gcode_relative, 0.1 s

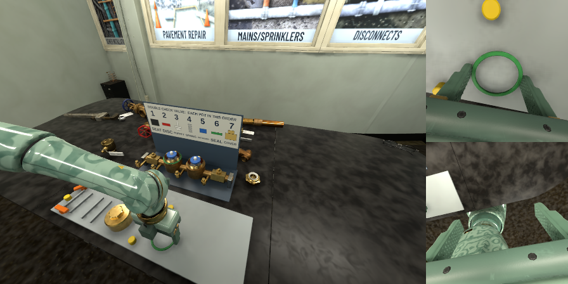R 339 -285 408, 0 -1 -100, -25 -97 0, 110. L 399 173 20, -1 0 -100, -22 -98 0, 74. Base. Head 6 36. Camera 216 8 499, 81 8 -59, 10 -100 0

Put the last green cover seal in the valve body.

T2 G91 G1 X0.3 Y-0.7 Z15.1 A0.0 B0.0 C0.0 S62.3
